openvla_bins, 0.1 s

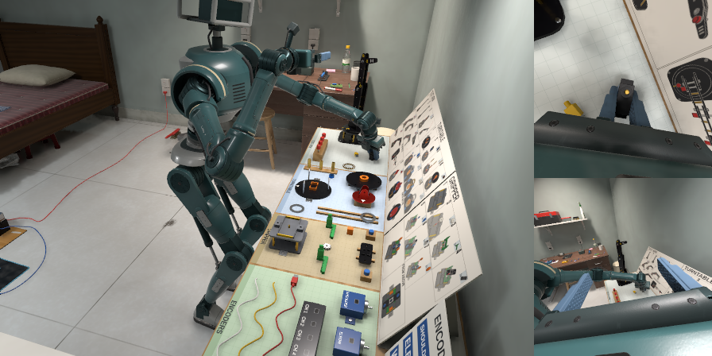R 131 -378 1198, 55 -34 76, 83 20 -52, 110. L 475 -98 1729, 33 65 68, 62 39 -68, 19. Base. Camera 1547, 2 -87 -49

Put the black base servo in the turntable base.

128 128 128 128 128 128 255 128 123 124 128 133 131 23 128 128 128
